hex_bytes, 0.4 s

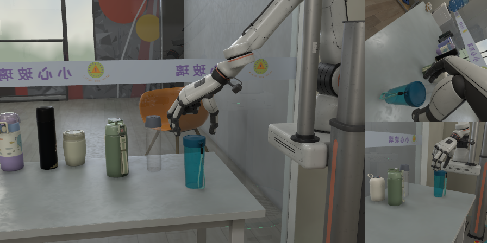R 39 337 1385, 0 94 34, -100 0 0, 93, tips 22 8 177, 33 123 178, 9 123 178, -14 57 94, -30 55 85. Camera 541, 0 22 98, 100 0 0

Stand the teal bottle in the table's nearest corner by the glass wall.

8867EE92980080080068E80284A8007FF7998007FF7A8801800800800800800800
